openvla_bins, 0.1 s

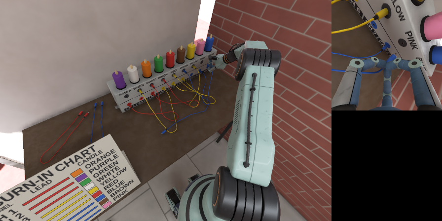R 310 -306 943, -34 1 94, 55 -81 20, 0, tips 0 -9 133, 4 3 130, -8 6 133. Base. Head -28 54. Camera 710, 0 -59 -81

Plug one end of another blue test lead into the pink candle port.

124 125 132 129 127 127 9 128 126 131 131 130 132 125 130 132 128 128 128 128 128
